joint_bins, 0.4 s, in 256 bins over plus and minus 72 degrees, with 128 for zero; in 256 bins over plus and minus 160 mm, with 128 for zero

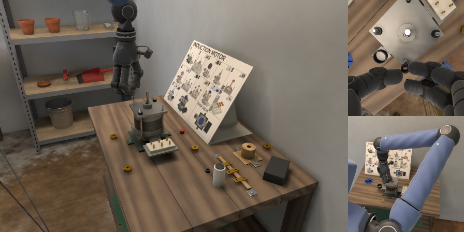R joints 124 22 -113 121 -66 22 -42, 613 -15 171, -1 0 -100, -65 -76 1, 4, tips 0 -16 159, 15 12 161, -15 8 159. Torso joints 625. Base. Camera 481 -882 542, 28 84 -47, 95 -31 0

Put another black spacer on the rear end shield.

127 128 127 128 128 126 128 0 128 128 128 128 128 128 128 128 128 128 128 128 128
